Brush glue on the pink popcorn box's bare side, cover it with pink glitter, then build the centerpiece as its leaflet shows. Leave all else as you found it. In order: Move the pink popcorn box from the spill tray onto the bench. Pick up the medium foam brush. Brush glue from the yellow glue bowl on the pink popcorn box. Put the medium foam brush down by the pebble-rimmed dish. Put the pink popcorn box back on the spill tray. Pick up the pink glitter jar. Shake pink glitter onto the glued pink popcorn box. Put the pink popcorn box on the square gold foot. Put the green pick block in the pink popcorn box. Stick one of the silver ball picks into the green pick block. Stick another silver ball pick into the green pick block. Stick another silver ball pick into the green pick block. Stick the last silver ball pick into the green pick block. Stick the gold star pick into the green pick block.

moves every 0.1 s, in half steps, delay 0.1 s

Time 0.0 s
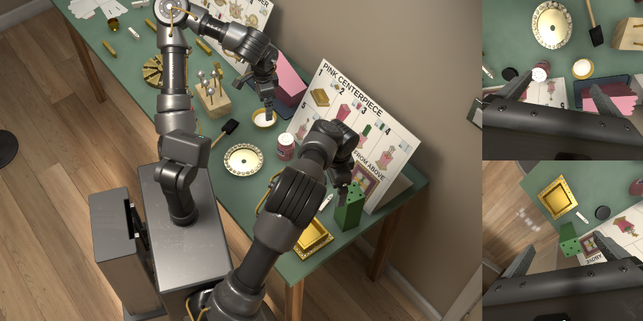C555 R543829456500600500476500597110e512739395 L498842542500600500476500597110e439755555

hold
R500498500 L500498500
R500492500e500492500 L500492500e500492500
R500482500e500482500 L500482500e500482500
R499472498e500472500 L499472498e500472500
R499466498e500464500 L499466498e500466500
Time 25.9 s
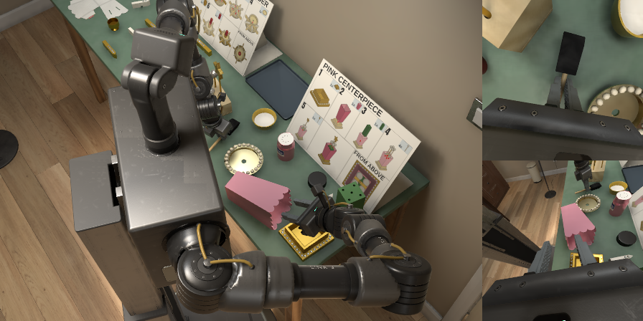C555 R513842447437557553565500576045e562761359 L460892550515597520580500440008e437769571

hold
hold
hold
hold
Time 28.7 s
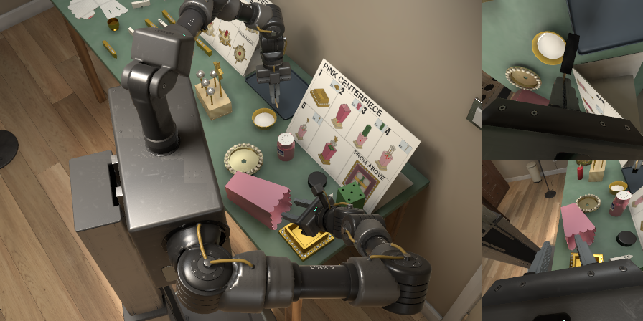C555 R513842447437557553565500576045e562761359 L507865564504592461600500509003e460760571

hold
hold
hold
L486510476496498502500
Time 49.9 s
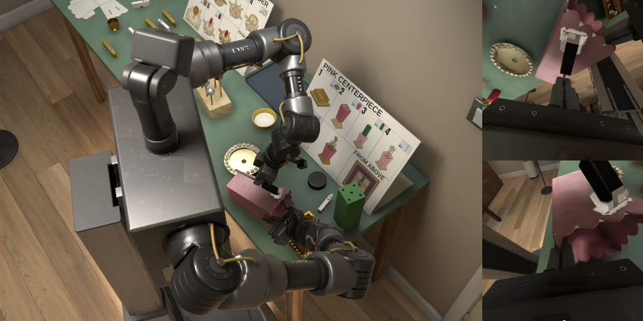C555 R496883462438556555566500575002e542795380 L493858479461592504475493403003e516764529

L521476487
L502464499e512460497
L465474514e503462512
L432494530
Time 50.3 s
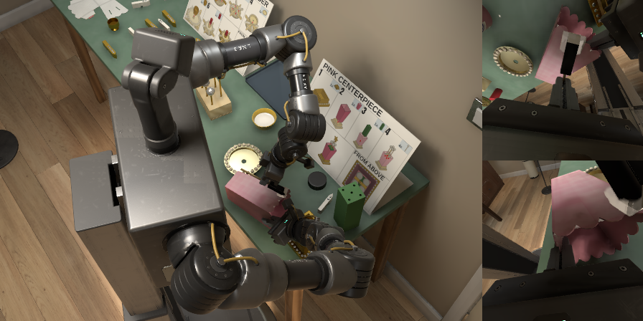C555 R495883462437556554565500576002e542795380 L493852478462592504474493404003e518758528

L414506537
L411510540
L413514540
L414518537e452544541
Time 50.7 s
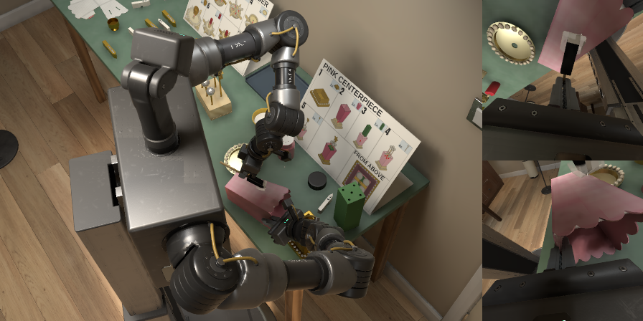C555 R495883462438557554565500576002e542795380 L475854486462592503474493404003e511763537

L413520535
L412522538
L410526539
L417528536
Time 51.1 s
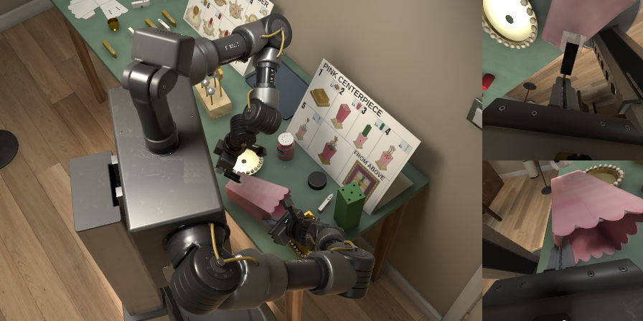C555 R495883462437556554565500576002e542795380 L460858493462592503475493404003e503770543

L452532520
L490532502
L513522488
L519508484
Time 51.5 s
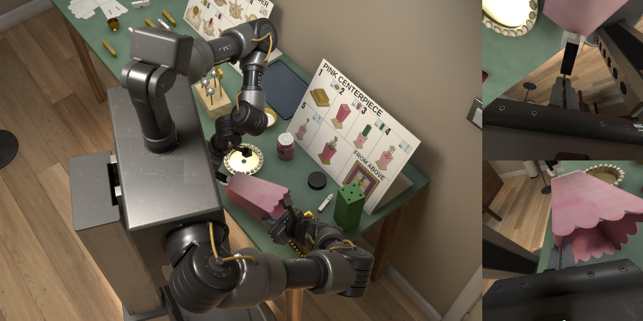C555 R495883462437557554565500576002e542795380 L452865496462592503474493404003e494778547

L530496473
L541490464
L550488458
L553488459
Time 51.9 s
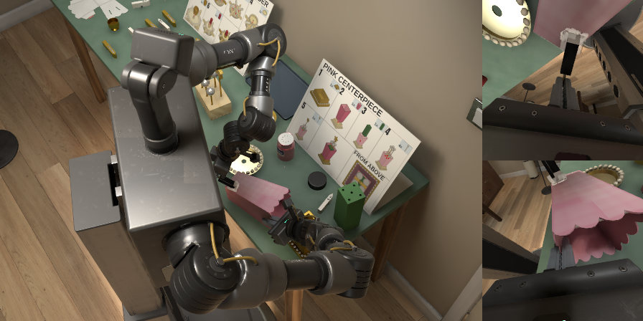C555 R495883462437556554565500576002e542795380 L460864489462592503475493404003e502777541

L552488457
L552488457e548480453
L550488458e549474450
L552488457e547470451
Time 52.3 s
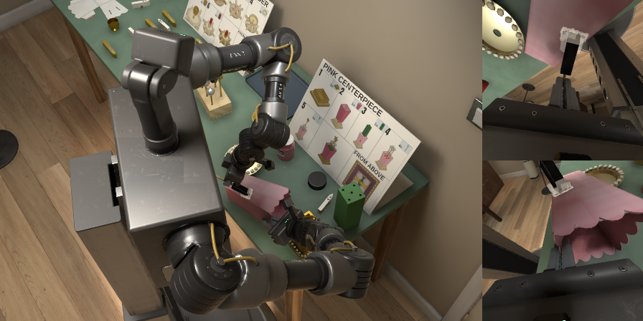C555 R495883462437556554565500576002e542795380 L470861480462592504475493404003e511773531

L550488458
L552488457
L550488458
L548488459
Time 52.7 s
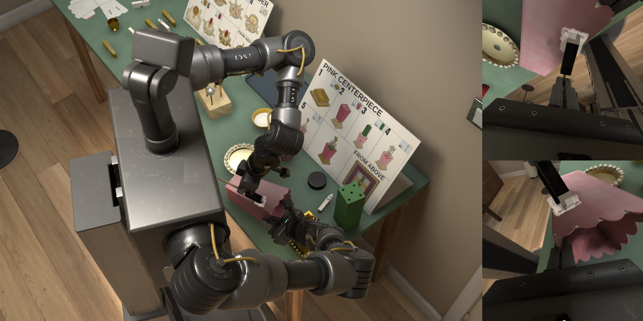C555 R495883462437556554565500576002e542795380 L479859473462592504475493404003e517769525

L540490466
L531490475
L516478487
L500464500
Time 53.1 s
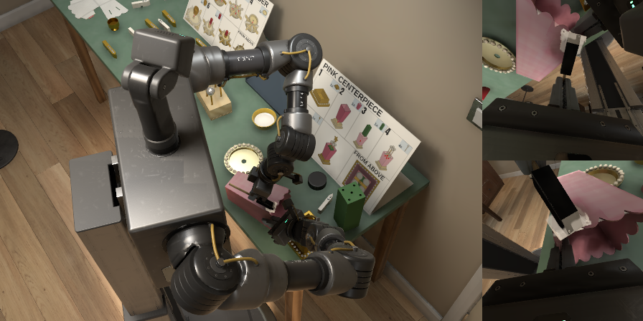C555 R495883462437556554565500576002e542795380 L487856466462592504475493404003e522765518

L475474529
L454494557
L441508573
L438512577
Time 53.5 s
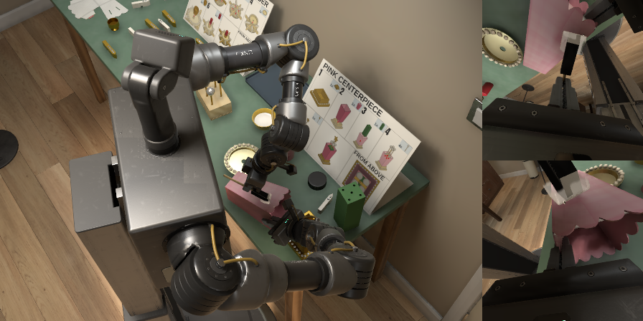C555 R495883462438557554565500576002e542795380 L480853476462592503475493404003e517764527

L440514576e450508568
L441516573e443510566
L439518574e427518575
L439522574e417522577
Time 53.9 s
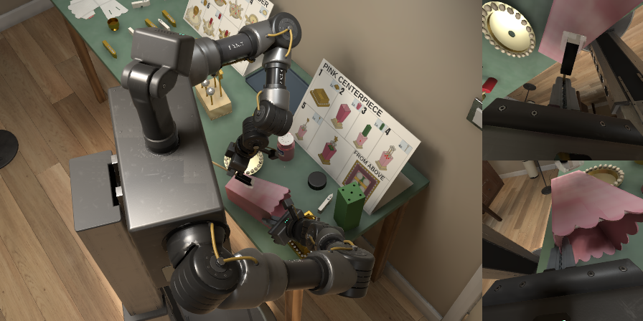C555 R495883462437556554565500576002e542795380 L467856491462592503475493404003e505767543

L439526574
L444528570
L470532542
L497532510
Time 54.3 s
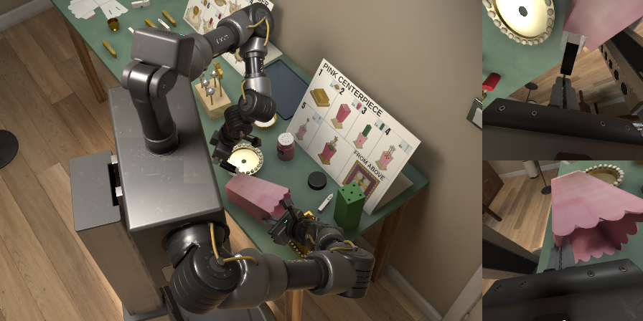C555 R495883462438557554565500576002e542795380 L457862505462592503475493404003e488770555

L515522490
L522506485
L532496478
L541492473
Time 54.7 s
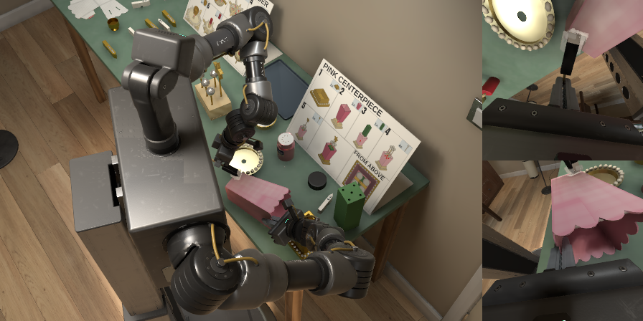C555 R495883462437556554565500576002e542795380 L461865502462592503474493404003e492771552

L530494479
L515496490
hold
hold
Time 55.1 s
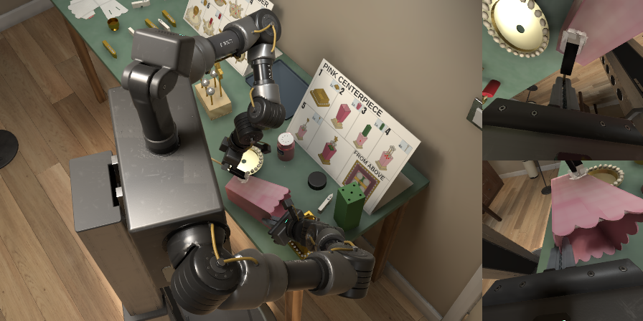C555 R495883462437556554565500576002e542795380 L466864499462592504475493404003e495771549

hold
hold
hold
L497500499
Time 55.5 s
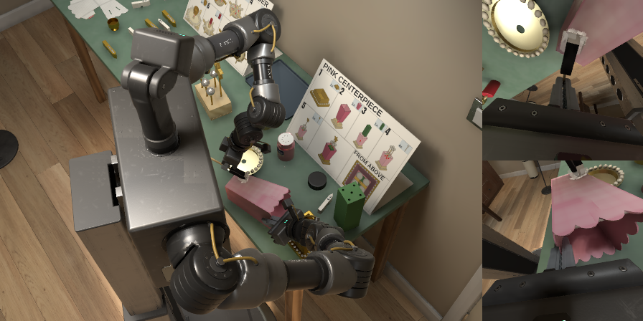C555 R495883462437556554565500576002e542795380 L465864499462592503475493404003e495771549

hold
hold
L500498500
hold
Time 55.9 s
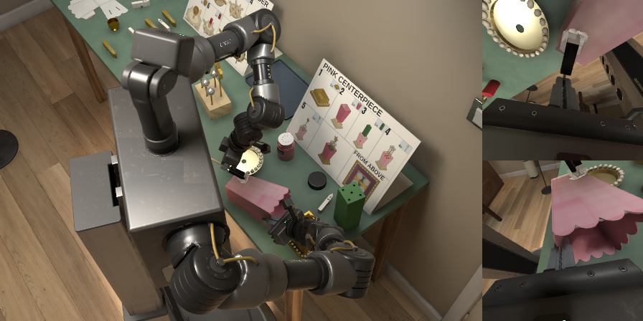C555 R495883462437556554565500576002e542795380 L465864499462592503475493404003e495771549

hold
L522498485
L541496473
L534496478
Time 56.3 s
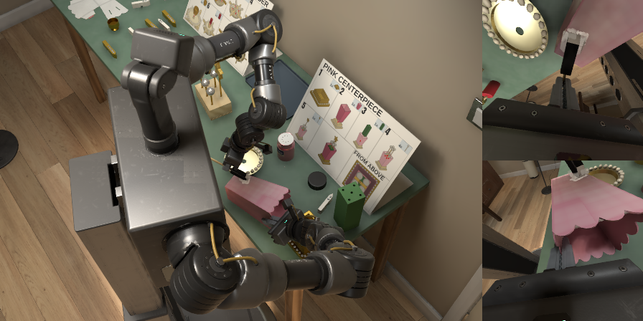C555 R495883462438556554566500575002e542795380 L469863497461592504475493403003e499770547

L516500487
hold
hold
hold
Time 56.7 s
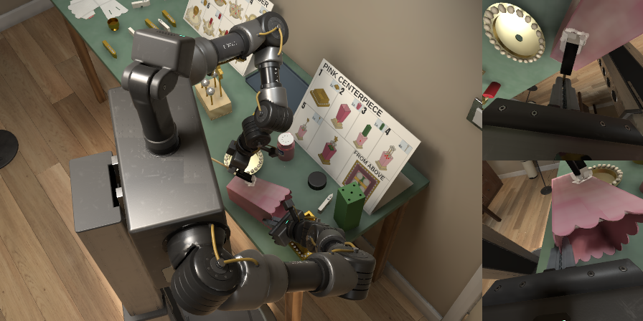C555 R496883461438556555566500575002e542795380 L471863495462592504475494403003e500770545

L522498485
L546494469
L561490458e546484458
L558490462
